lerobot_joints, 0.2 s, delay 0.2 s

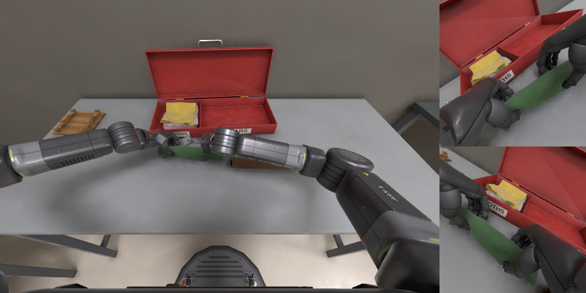R joints 63 18 -80 100 29 -72 80, 481 60 877, 0 24 -97, 99 12 3, 37, tips 15 20 125, 21 72 125, 4 73 125, -12 73 121, -28 74 109. L joints 77 57 -96 108 52 -39 59, 491 184 876, -2 -24 -97, -97 22 -4, 24, tips 17 -32 123, 20 -72 126, 4 -71 125, -12 -69 121, -28 -69 109. Torso joints 310. Base. Head 0 49. Camera 84 1 1397, 64 0 -77, 0 -100 0
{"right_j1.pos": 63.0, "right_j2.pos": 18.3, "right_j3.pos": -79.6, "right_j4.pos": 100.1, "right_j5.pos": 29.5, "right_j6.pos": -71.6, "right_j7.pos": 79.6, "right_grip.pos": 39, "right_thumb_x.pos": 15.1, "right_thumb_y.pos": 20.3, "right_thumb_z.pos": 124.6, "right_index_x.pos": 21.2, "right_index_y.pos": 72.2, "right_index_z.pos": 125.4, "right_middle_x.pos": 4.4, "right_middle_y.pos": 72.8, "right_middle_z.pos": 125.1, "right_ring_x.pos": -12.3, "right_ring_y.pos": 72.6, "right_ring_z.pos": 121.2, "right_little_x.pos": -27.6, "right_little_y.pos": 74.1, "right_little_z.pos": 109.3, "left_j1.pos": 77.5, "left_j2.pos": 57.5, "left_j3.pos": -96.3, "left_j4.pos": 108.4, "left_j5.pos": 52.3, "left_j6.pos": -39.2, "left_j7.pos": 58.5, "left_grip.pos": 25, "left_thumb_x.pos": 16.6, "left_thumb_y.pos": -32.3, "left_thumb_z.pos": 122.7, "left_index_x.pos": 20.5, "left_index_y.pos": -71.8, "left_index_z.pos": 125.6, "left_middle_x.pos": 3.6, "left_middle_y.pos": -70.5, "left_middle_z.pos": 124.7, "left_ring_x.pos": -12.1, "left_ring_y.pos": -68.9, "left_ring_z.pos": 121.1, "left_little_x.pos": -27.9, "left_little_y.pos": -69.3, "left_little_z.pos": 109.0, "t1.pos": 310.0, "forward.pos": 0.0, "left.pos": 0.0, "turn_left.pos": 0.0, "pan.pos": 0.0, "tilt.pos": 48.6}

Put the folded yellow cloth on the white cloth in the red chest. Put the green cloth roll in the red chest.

{"right_j1.pos": 62.9, "right_j2.pos": 18.2, "right_j3.pos": -79.7, "right_j4.pos": 99.9, "right_j5.pos": 29.8, "right_j6.pos": -71.5, "right_j7.pos": 79.6, "right_grip.pos": 9, "right_thumb_x.pos": 19.3, "right_thumb_y.pos": 60.6, "right_thumb_z.pos": 109.5, "right_index_x.pos": 19.9, "right_index_y.pos": 49.1, "right_index_z.pos": 119.0, "right_middle_x.pos": 4.4, "right_middle_y.pos": 60.4, "right_middle_z.pos": 121.6, "right_ring_x.pos": -12.2, "right_ring_y.pos": 66.1, "right_ring_z.pos": 121.2, "right_little_x.pos": -27.6, "right_little_y.pos": 67.9, "right_little_z.pos": 109.3, "left_j1.pos": 77.4, "left_j2.pos": 57.3, "left_j3.pos": -96.5, "left_j4.pos": 108.1, "left_j5.pos": 52.8, "left_j6.pos": -39.1, "left_j7.pos": 58.4, "left_grip.pos": 8, "left_thumb_x.pos": 19.5, "left_thumb_y.pos": -63.8, "left_thumb_z.pos": 108.4, "left_index_x.pos": 20.3, "left_index_y.pos": -47.9, "left_index_z.pos": 118.6, "left_middle_x.pos": 4.4, "left_middle_y.pos": -58.5, "left_middle_z.pos": 121.7, "left_ring_x.pos": -12.0, "left_ring_y.pos": -63.9, "left_ring_z.pos": 120.1, "left_little_x.pos": -27.9, "left_little_y.pos": -66.5, "left_little_z.pos": 109.0, "t1.pos": 309.8, "forward.pos": 0.0, "left.pos": 0.2, "turn_left.pos": 0.0, "pan.pos": 0.0, "tilt.pos": 48.6}
